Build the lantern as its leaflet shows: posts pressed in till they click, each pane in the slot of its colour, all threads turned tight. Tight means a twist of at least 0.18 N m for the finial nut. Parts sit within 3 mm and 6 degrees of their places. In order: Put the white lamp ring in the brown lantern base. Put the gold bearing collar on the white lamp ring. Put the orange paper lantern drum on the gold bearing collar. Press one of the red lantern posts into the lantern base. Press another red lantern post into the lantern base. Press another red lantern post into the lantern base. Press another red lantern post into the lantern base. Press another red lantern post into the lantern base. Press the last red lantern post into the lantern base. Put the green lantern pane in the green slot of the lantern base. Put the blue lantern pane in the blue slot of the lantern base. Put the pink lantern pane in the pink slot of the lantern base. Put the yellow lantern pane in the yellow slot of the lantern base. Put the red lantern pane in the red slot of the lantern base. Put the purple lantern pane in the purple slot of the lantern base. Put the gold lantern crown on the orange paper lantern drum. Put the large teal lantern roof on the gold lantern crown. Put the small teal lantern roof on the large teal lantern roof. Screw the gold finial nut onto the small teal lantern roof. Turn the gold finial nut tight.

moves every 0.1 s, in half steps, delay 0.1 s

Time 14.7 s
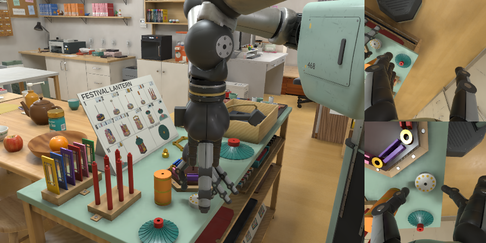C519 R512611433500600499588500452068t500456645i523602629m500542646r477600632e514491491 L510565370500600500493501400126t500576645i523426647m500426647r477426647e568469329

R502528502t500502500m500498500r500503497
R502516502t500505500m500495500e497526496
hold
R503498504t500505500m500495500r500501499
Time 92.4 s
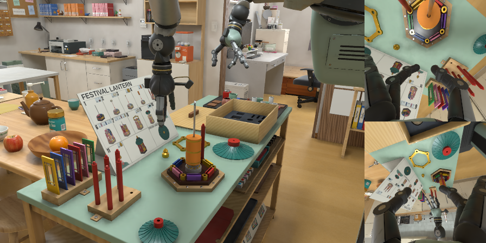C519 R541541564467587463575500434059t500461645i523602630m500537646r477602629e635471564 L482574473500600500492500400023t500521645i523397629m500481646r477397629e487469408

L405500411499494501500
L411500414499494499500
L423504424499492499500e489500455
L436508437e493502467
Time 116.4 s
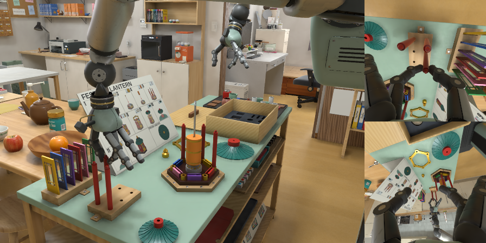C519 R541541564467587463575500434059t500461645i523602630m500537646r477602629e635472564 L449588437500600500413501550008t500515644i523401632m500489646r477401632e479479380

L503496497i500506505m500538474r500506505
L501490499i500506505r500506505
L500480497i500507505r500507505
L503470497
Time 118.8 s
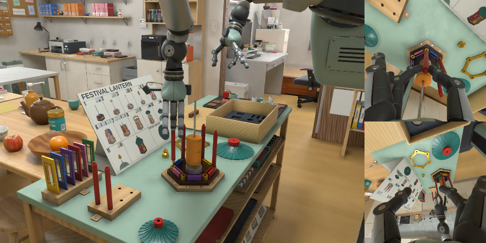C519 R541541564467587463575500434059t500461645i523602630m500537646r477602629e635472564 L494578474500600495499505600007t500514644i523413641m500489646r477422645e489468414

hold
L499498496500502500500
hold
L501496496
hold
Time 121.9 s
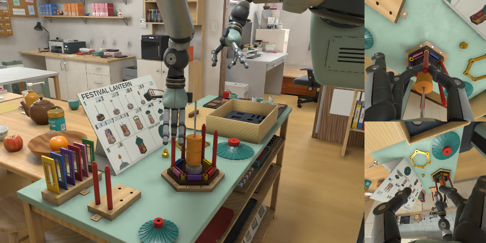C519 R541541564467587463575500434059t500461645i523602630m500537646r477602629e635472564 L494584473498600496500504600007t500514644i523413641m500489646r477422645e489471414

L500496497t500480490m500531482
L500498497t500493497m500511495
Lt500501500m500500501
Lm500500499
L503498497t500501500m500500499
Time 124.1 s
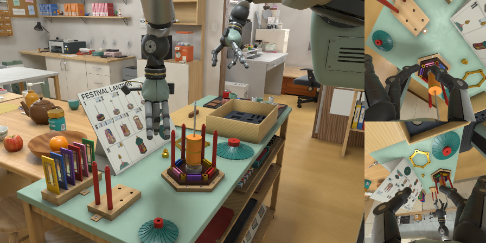C519 R541541564467587463575500434059t500461645i523602630m500537646r477602629e635472564 L479574454499600498480502598022t500521645i523398629m500481646r477398629e482464391

L422498400503472500500
L425498405500472500500e493524417
L433502417500474500500
L446508429500480500500
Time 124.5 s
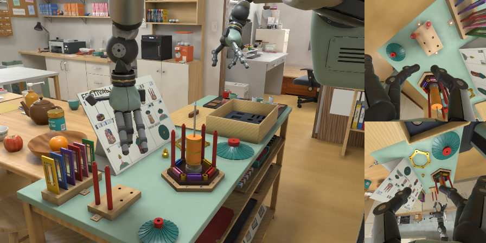C519 R541541564467587463575500434059t500461645i523602630m500537646r477602629e635472564 L461573433500600500459500591022t500521645i523398629m500481646r477398629e480465370

L466516455500488500500
L484524476499494501500
L496520490
L500510497
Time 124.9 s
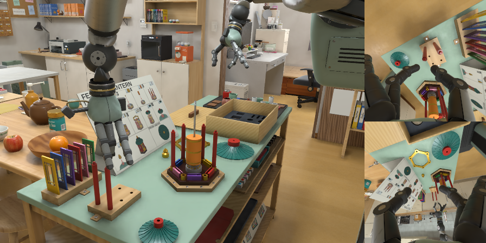C519 R541541564467587463575500434059t500461645i523602630m500537646r477602629e635472564 L453577422500600500450500587022t500521645i523398629m500481646r477398629e480469363

hold
hold
hold
hold
hold
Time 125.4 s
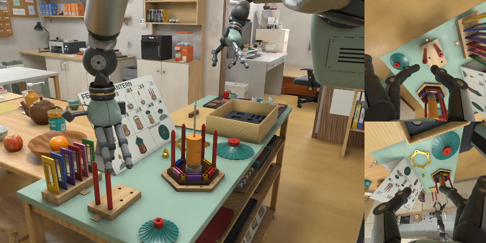C519 R541541564467587463575500434059t500461645i523602630m500537646r477602629e635472564 L453579422499600499450500586022t500521645i523398629m500481646r477398629e480470363

L503500500
hold
hold
hold
L501516496
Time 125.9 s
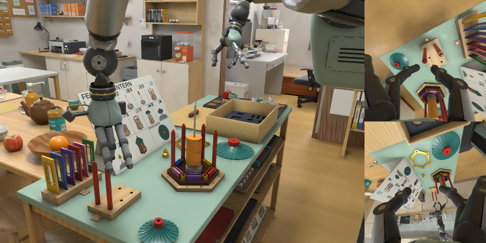C519 R541541564467587463575500434059t500461645i523602630m500537646r477602629e635472564 L453579422499600499450500586022t500521645i523398629m500481646r477398629e480470363

L501536493
L501544493e494538506
L501540496t500498500m500501500e496540501
L501526496t500495500m500504500e497528500
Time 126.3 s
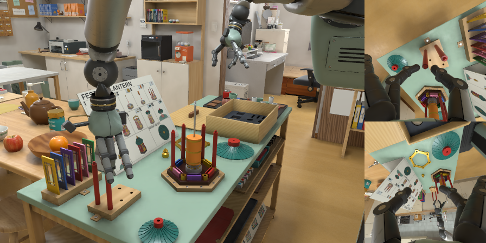C519 R541541564467587463575500434059t500461645i523602630m500537646r477602629e635472564 L453585422499600499450500586022t500521645i523398629m500481646r477398629e479474364

hold
Lt500495500m500504500
Lt500495500m500505500
Lt500495500
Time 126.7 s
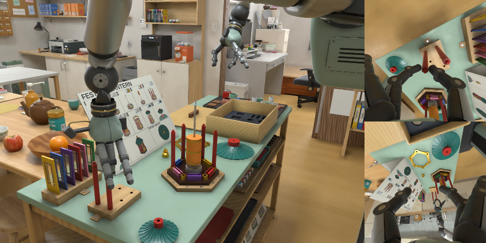C519 R541541564467587463575500434059t500461645i523602630m500537646r477602629e635472564 L453588421499600499450500586014t500516645i523398629m500485646r477398629e479478363

Lt500499500m500502500
Lt500490495i500502502m500515493r500502502
Lt500480490i500504504m500530483r500506505
Lt500473484i500506505m500540473
Li500506505m500539475r500506505
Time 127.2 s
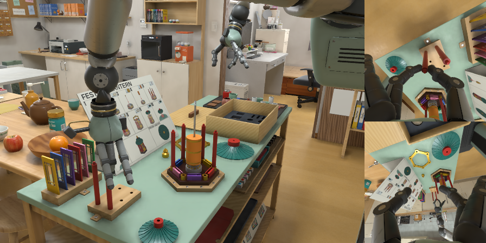C519 R541542564467587463575500434059t500461645i523602630m500537646r477602629e635472564 L453588421499600499450500586008t500513644i523399630m500487646r477399631e479478363

L501494499t500474485i500506505r500506505
L501490499i500506505r500506505
L501480499i500507505m500539475r500507505
L503470497
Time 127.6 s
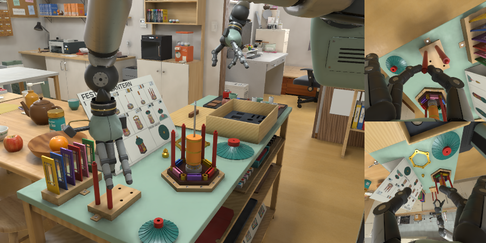C519 R541541564467587463575500434059t500461645i523602630m500537646r477602629e635472564 L453588421499600499450500586007t500512644i523405636m500487646r477406637e479477363

L511460503501498499500
L524454510501496499500i500505503r500502501
L547466524500492500500
L572482538500490500500i500505503r500503501
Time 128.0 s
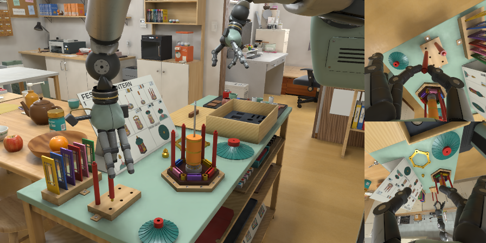C519 R541541564467587463575500434059t500461645i523602630m500537646r477602629e635472564 L455580423500600500448500586007t500512644i523411640m500487646r477412640e480473361

L591490548499488499500r500504502
L601492555499484499500i500503501r500504502e496498550
L608492559499484499500t500475486i500502501r500505503e497498562
L615492560497484497500e499502572
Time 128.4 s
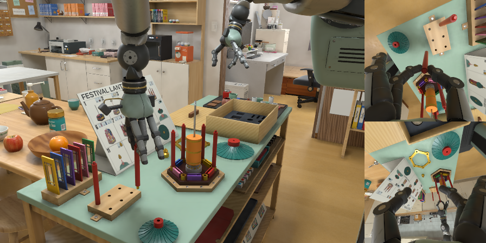C519 R541541564467587463575500434059t500461645i523602630m500537646r477602629e635472564 L473577433500600499440501580007t500512644i523416643m500487646r477416642e479473368

L613490559497484497500i500503501r500504502e503504579
L612488561499482496500e507504583
L605488556500484497500e514486585
L598490549500486497500i500503501e521482586
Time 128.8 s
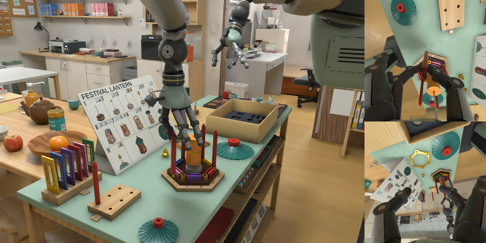C519 R541542564467587463575500434059t500461645i523602630m500537646r477602629e635472564 L498575447502600497431504572007t500512644i523420644m500488646r477420645e480473384

L585494542499486499500
L569500535500488500500
L544512521501494499500
L521520507501498499500
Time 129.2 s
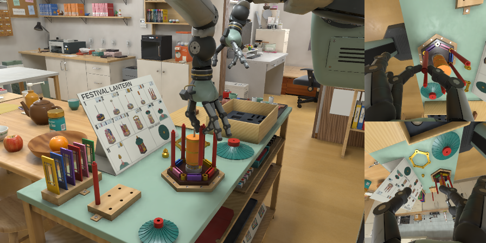C519 R541542564467587463575500434059t500461645i523602630m500537646r477602629e635472564 L517574458503600497424505565007t500512644i523422645m500488646r477421645e484471401

L507518501
L501510499
L500504497
hold
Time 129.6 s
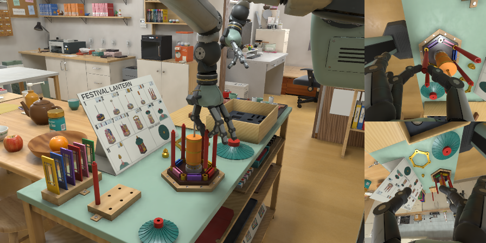C519 R541541564467587463575500434059t500461645i523602630m500537646r477602629e635472564 L519578460504600497423505564007t500512644i523423645m500487646r477421645e484474404

hold
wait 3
L501498496
hold
hold
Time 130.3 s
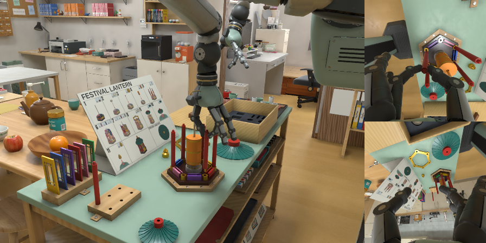C519 R541541564467587463575500434059t500461645i523602630m500537646r477602629e635472564 L519578459504600497423505564007t500512644i523423645m500487646r477421645e484475404

hold
L501506496
L501514496499500501500
L501512496
L500506497
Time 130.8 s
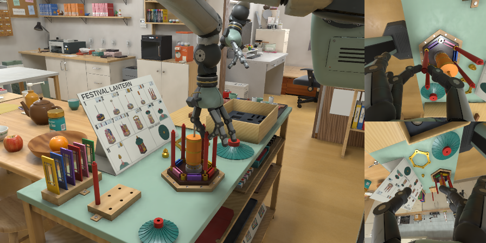C519 R541541564467587463575500434059t500461645i523602630m500537646r477602629e635472564 L519579459504600497423505564007t500512644i523423645m500487646r477421645e484476404

L501508499
L503512497
hold
L500500497
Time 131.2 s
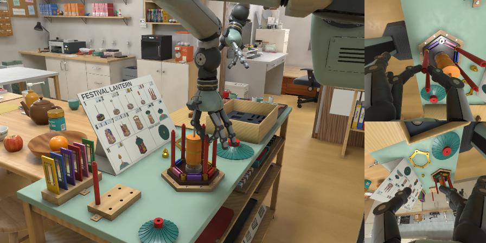C519 R541541564467587463575500434059t500461645i523602630m500537646r477602629e635472564 L519582459503600496423505564007t500512644i523423645m500488646r477421645e484477405

hold
hold
L500506497
L500514497
L503518497
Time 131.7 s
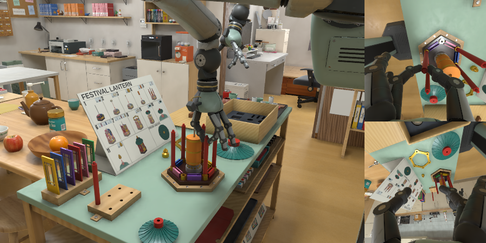C519 R541541564467587463575500434059t500461645i523602630m500537646r477602629e635472564 L519583459503600496423505564007t500512644i523423645m500488646r477421645e484478405

L503518497
hold
hold
L500508494
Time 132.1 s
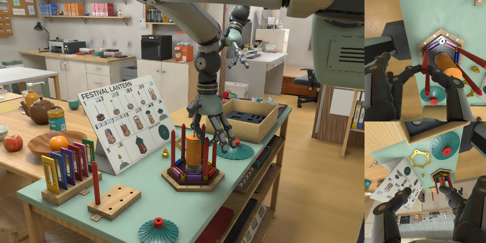C519 R541541564467587463575500434059t500461645i523602630m500537646r477602629e635472564 L519584459503600497423504564007t500511643i523423645m500487645r477421645e484479405

L500502494
L501496496
L501492496
L503492497
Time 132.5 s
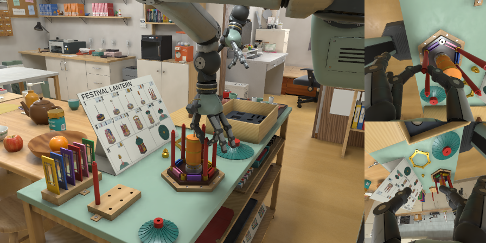C519 R541542564467587463575500434059t500461645i523602630m500537646r477602629e635472564 L519584459503600496423505564007t500512644i523423645m500487646r477421645e484479405

L503492497500500500500
hold
hold
L501496496t500480490m500531483r500501500
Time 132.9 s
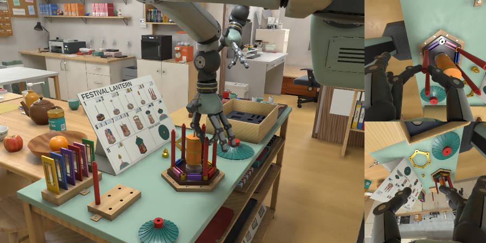C519 R541541564467587463575500434059t500461645i523602630m500537646r477602629e635472564 L519583459503600496423505564007t500512644i523423645m500488646r477421645e484478405

L501498496t500493497m500511496r500501500
Lt500501500m500500501r500499500
L501498499m500500499r500499500
Lm500500499
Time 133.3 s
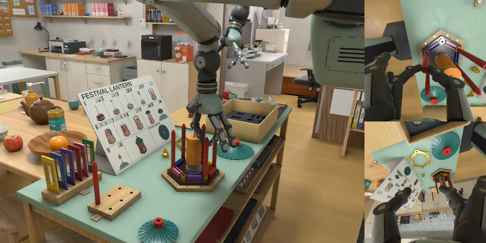C519 R541541564467587463575500434059t500461645i523602630m500537646r477602629e635472564 L519584459503600496423505564011t500514644i523423645m500486647r477421645e484479405

Lt500500499m500500499
Lt500503499m500498499
Lt500504499m500497499
Lt500504500
L501498496i500497499r500497499
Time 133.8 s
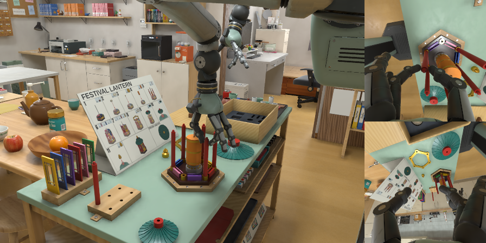C519 R541542564467587463575500434059t500461645i523602630m500537646r477602629e635472564 L519584459503600496423505564016t500517643i523423645m500483646r477420645e484479405

L501494496t500502501i500487493m500499501r500488493
L500490497t500502501i500486492r500487492
L500480497t500502501i500486492r500484488
L499468496t500502501i500488492m500499501r500487490
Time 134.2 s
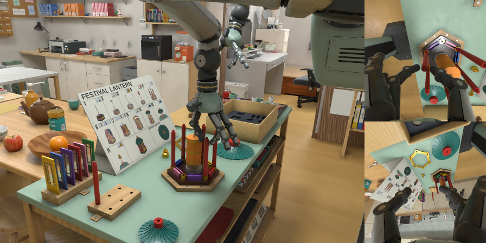C519 R541541564467587463575500434059t500461645i523602630m500537646r477602629e635472564 L519582459504600496423505564020t500519644i523411639m500481646r477410639e484478405

L489458492500502500500i500490493m500499500e499466487
L473456485i500492494r500494496
L446470472500506500500t500501500
L421488458500508500500r500499499
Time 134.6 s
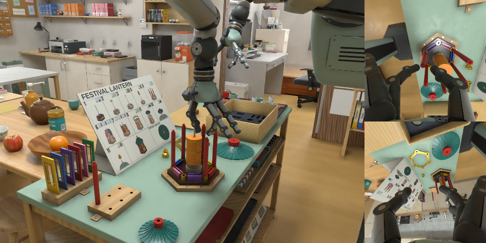C519 R541541564467587463575500434059t500461645i523602630m500537646r477602629e635472564 L517575458503600496424505565022t500520645i523400631m500481647r477399630e484472401

L399498454501512501500i500498498
L388502451501514501500r500498498
L381502449501516501500
L378500449503516503500e496490439
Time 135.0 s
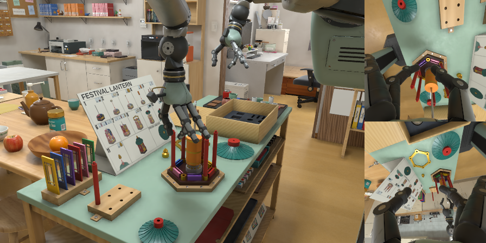C519 R541541564467587463575500434059t500461645i523602630m500537646r477602629e635472564 L496574448503600497430504571023t500521645i523399631m500480646r477400632e480469386

L378498449503516503500e498490448
L377498451503516503500r500497497e500492458
L381498452503516503500
L388498454501516501500
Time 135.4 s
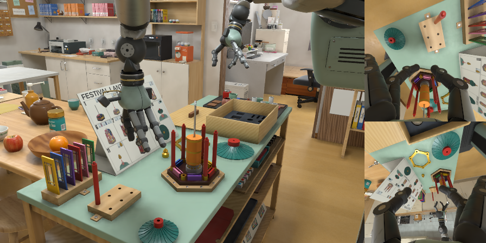C519 R541541564467587463575500434059t500461645i523602630m500537646r477602629e635472564 L469574438501600499439502579023t500521645i523399631m500480646r477399631e480467374

L402500459501514501500
L418504466501512501500e496522499
L449514478e494530503
L475524486500504500500
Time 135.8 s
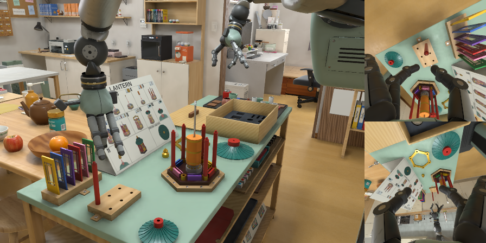C519 R541541564467587463575500434059t500461645i523602630m500537646r477602629e635472564 L445574428500600500448500586023t500521645i523399631m500480646r477399631e480469370

L491520494
L500512497
hold
hold
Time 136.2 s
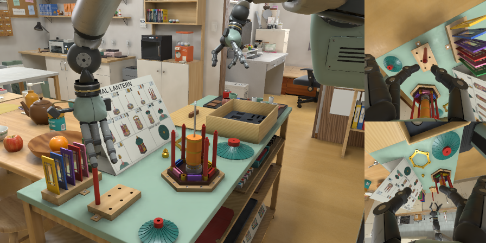C519 R541542564467587463575500434059t500461645i523602630m500537646r477602629e635472564 L443578427501600500449501586023t500521645i523399631m500480646r477399631e479473371

L500498497
hold
L500500497
L503508497
L503520497
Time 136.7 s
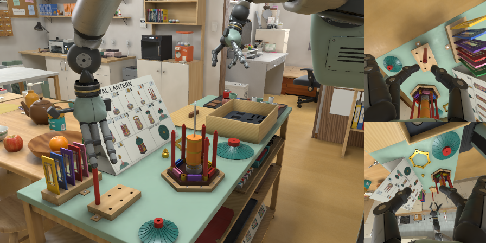C519 R541541564467587463575500434059t500461645i523602630m500537646r477602629e635472564 L443579427500600500449500586023t500521645i523399631m500480646r477399631e479473371

L501532496
L500538494
L500534497
L501526496t500498500i500498498m500501500r500498498
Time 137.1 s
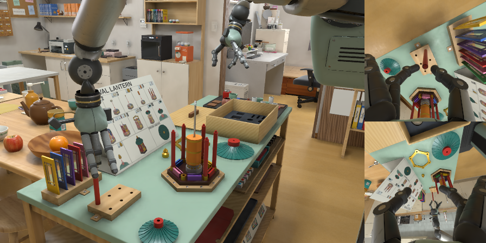C519 R541541564467587463575500434059t500461645i523602630m500537646r477602629e635472564 L443586427501600500449501586023t500521645i523399631m500480646r477399631e479477372

L503512497t500495500m500505500
hold
L501498499t500495500i500498498m500505500
Lt500495500m500505500
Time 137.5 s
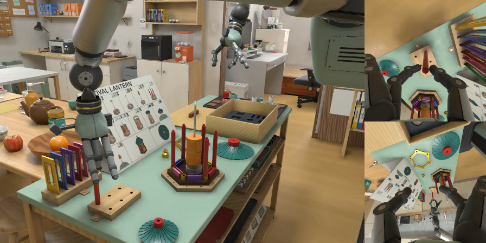C519 R541541564467587463575500434059t500461645i523602630m500537646r477602629e635472564 L443589427501600500449501586017t500518645i523399631m500484647r477400632e478479373

Lt500495500m500505500
Lt500499500m500501500
Lt500490495i500499499m500516492r500499499
Lt500480490i500502502m500531482r500502501
Lt500473484i500505504m500540473r500505504
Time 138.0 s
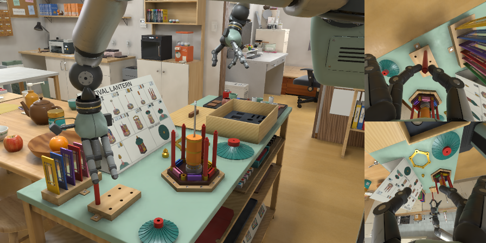C519 R541541564467587463575500434059t500461645i523602630m500537646r477602629e635472564 L443588427500600500449500586010t500514645i523400632m500487647r477400632e478479373

Li500507505r500506504
L501494499t500474485i500507505r500504503
L501488499i500507505r500503502
L500478497i500507504
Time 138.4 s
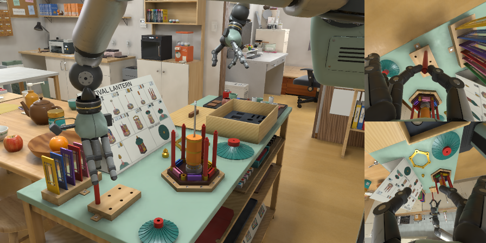C519 R541541564467587463575500434059t500461645i523602630m500537646r477602629e635472564 L443588427501600500449501586007t500513644i523407637m500488646r477410639e478479373

L503468497i500507504
L514456503
L530454513i500506503r500498499
L555468527
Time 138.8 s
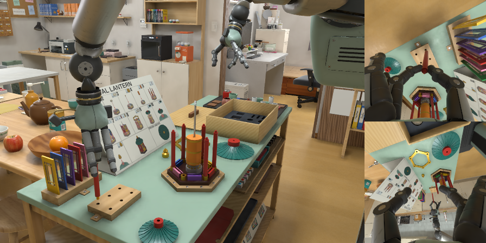C519 R541541564467587463575500434059t500461645i523602630m500537646r477602629e635472564 L444582428500600500449500586007t500512644i523415642m500488646r477413642e479475371

L579482539
L601490549497500500500t500475486i500504502
L610490556496500499500e503492551
L616490559
